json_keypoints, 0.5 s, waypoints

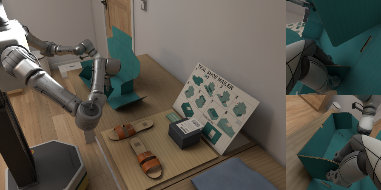R 490 -148 85, 3 1 -100, -6 100 0, 0, tips 17 41 134, 26 53 135, 7 55 134, -11 55 132. L 587 143 33, 53 2 -85, -4 100 0, 0, tips 17 -41 133, 25 -54 135, 6 -55 135, -12 -54 132. Base. Camera 163 -1292 857, 37 73 -57, 89 -45 0
{"right": {"points": [485.6, -148.2, 204.8, 490.4, -157.6, 84.8, 489.1, -137.6, 84.9], "thumb": [17.0, 40.8, 134.1], "index": [26.0, 53.4, 135.5], "middle": [6.7, 54.7, 134.1], "ring": [-11.0, 54.8, 132.4]}, "left": {"points": [523.5, 140.4, 135.2, 586.3, 152.8, 33.1, 587.1, 132.8, 33.2], "thumb": [17.1, -40.9, 133.0], "index": [25.3, -54.1, 135.0], "middle": [6.3, -54.5, 135.1], "ring": [-11.9, -53.7, 131.8]}, "base": [0.0, 0.0, 0.000]}

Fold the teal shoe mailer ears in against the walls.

{"right": {"points": [543.8, -109.8, 175.5, 529.0, -121.0, 56.5, 527.7, -101.0, 56.5], "thumb": [21.0, 74.8, 117.5], "index": [19.5, 33.4, 125.8], "middle": [5.7, 48.2, 130.2], "ring": [-10.8, 45.2, 127.5]}, "left": {"points": [521.2, 172.8, 134.6, 583.7, 186.1, 32.6, 584.8, 166.2, 32.6], "thumb": [10.0, -69.8, 119.1], "index": [20.2, -35.9, 125.9], "middle": [5.7, -49.3, 132.2], "ring": [-10.9, -45.1, 127.9]}, "base": [-0.1, 0.0, 0.000]}
